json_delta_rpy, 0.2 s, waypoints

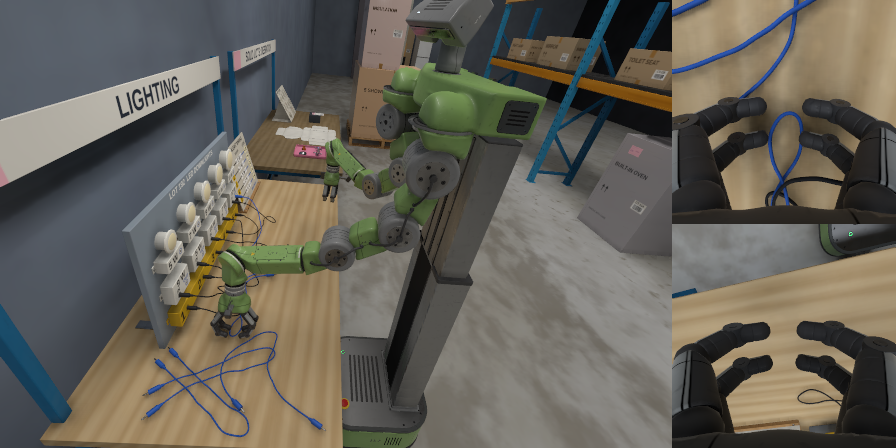R 272 -485 918, 0 0 -100, 18 98 0, 22, tips 18 -19 131, 18 19 131, -18 19 131, -18 -20 131. L 551 213 788, 0 28 -96, 100 0 0, 31, tips 18 23 130, 18 -23 130, -18 -23 131, -18 23 131. Base. Camera 321 857 1636, -6 -84 -54, -100 1 10

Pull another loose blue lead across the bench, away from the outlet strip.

{"right": {"position": {"x": -0.3, "y": 0.1, "z": 0.2}, "thumb": {"thumb_x": 0.0, "thumb_y": -0.3, "thumb_z": -0.2}, "index": {"index_x": 0.0, "index_y": 0.2, "index_z": 0.0}, "middle": {"middle_x": 0.0, "middle_y": 0.6, "middle_z": -0.1}, "ring": {"ring_x": 0.0, "ring_y": 0.1, "ring_z": 0.2}}, "left": {"position": {"x": 6.4, "y": 0.1, "z": 5.0}, "rotation": {"roll": 0.2, "pitch": 0.2, "yaw": -0.1}, "thumb": {"thumb_x": 0.0, "thumb_y": -0.1, "thumb_z": 0.0}, "index": {"index_x": 0.0, "index_y": -0.1, "index_z": -0.1}, "middle": {"middle_x": 0.0, "middle_y": 0.0, "middle_z": -0.1}, "ring": {"ring_x": 0.0, "ring_y": 0.4, "ring_z": 0.6}}, "base": {"forward": 0.0, "left": 0.1, "turn_left": 0.0}}
